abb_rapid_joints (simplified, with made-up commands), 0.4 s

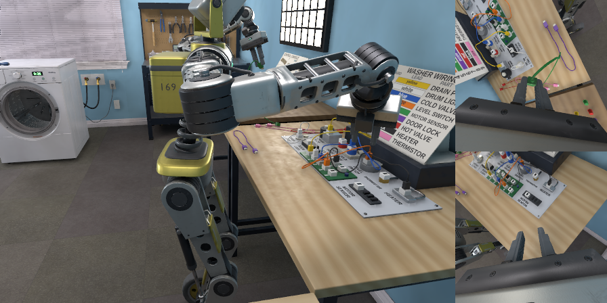R joints 99 86 -89 108 118 -73 -44, 415 -320 274, 26 52 -81, 90 -44 0, 28. L joints 91 121 -58 123 120 -98 -114, 225 432 341, 30 -22 -93, -78 50 -37, 17. Torso joints 455. Base. Camera 133 -990 515, -3 92 -39, 100 3 0
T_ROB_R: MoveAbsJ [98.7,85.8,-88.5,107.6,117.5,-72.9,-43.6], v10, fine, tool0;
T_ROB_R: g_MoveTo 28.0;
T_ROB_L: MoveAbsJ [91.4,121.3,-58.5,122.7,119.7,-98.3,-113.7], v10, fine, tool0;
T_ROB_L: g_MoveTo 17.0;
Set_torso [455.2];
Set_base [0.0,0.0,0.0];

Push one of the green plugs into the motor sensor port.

T_ROB_R: MoveAbsJ [98.6,85.8,-88.6,107.6,117.6,-72.9,-43.6], v10, fine, tool0;
T_ROB_L: MoveAbsJ [86.1,102.6,-48.3,134.2,120.3,-96.5,-92.8], v300, fine, tool0;
T_ROB_L: g_MoveTo 0.0;
